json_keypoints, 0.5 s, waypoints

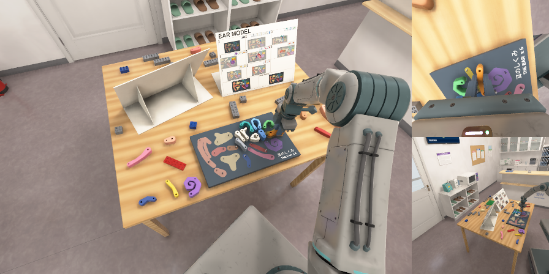R 536 353 51, 0 0 -100, -60 -80 0, 13. Base. Head 48 58. Camera -30 202 788, 35 39 -85, 74 -67 0
{"arm": {"points": [535.6, 353.1, 170.9, 545.4, 365.9, 50.8, 525.6, 339.7, 50.9]}, "base": [0.0, 0.0, 0.000], "head": [0.837, 1.013]}

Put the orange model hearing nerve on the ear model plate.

{"arm": {"points": [536.0, 352.5, 155.6, 542.1, 360.3, 35.5, 530.0, 344.3, 35.6]}, "head": [0.835, 1.013]}
